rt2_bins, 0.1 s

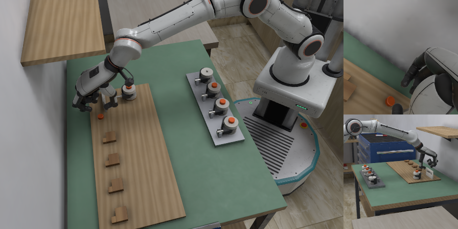R 714 -520 51, 4 -4 -100, 72 -69 6, 24, tips 23 33 156, 24 94 156, 9 62 104, -14 57 93, -30 56 84. Base. Camera 1125 85 827, -53 -36 -77, -55 84 -1

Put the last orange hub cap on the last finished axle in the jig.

0 129 128 121 128 129 128 216 128 128 128 128 128 128 128 128 128 128 128 128 128 128 128 128 128 128
